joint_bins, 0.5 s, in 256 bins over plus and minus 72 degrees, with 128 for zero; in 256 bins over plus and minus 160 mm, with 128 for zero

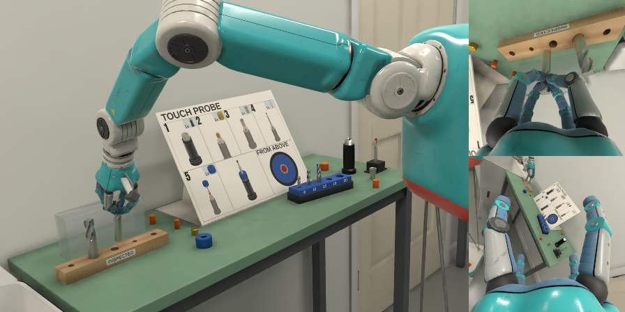R joints 16 37 20 117 -65 86 -122, 378 -257 310, 16 97 -17, 97 -19 -14, 126, tips 0 -73 123, 72 0 123, 0 72 123, -72 0 123. L joints 8 113 -52 89 129 -25 -58, 338 719 117, 42 12 -90, -80 51 -31, 10, tips 0 7 121, 11 0 123, 0 -16 123, -11 0 123. Torso joints 516. Base. Camera -744 698 493, 94 -21 -26, -23 -97 -6

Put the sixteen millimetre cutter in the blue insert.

128 128 128 128 128 128 128 255 128 128 128 128 128 128 128 128 128 128 128 128 132 125 150 153 70 110 194 0 128 128 128 128 127 128 128 128 127 128 127 128 128 128 128 128
